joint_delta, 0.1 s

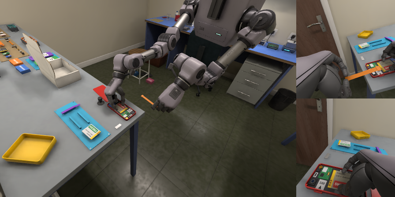R joints 56 -20 33 7 -53 12, 723 37 20, -9 41 -91, 99 13 -4, 16, tips 14 24 125, 22 67 126, 5 44 67, -11 41 59, -27 38 55. L joints 27 -10 101 -9 -85 30, 613 195 91, 16 -34 -93, -91 -41 0, 1, tips 16 -35 108, 22 -56 110, 5 -46 62, -12 -43 56, -28 -41 51. Torso joints 392. Base. Camera 912 506 521, -47 -58 -67, -82 56 8

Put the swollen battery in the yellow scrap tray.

R453497569499508480485t503529490i498472488m500500497r500501497l500501498 L499500501500500500499t502494497i500505497m500500500r500500500l500500500 B500500500
